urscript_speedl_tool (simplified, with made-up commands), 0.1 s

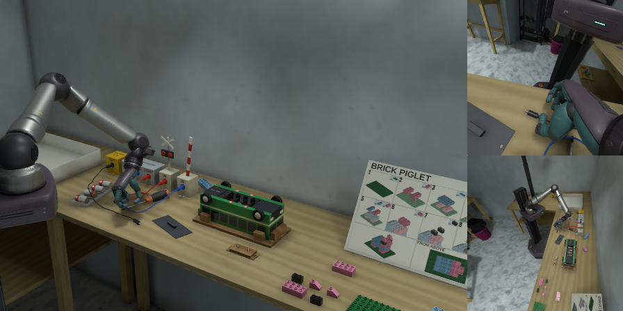R -353 886 1711, 29 91 -29, -71 0 -70, 15, tips 18 26 106, 17 68 107, 6 43 74, -10 40 66, -22 39 60. Base. Camera 943, 0 37 93, 100 0 0

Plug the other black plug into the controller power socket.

speedl(in_tool([0.004, 0.003, -0.001, -0.01, -0.02, 0.03]), a=5)
rq_move(216)
set_thumb([0.000, 0.000, 0.000])
set_index([0.000, 0.000, 0.000])
set_middle([0.000, 0.000, 0.000])
set_ring([0.000, 0.000, 0.000])
set_little([0.000, 0.000, 0.000])
set_base([0.000, 0.000, 0.00])
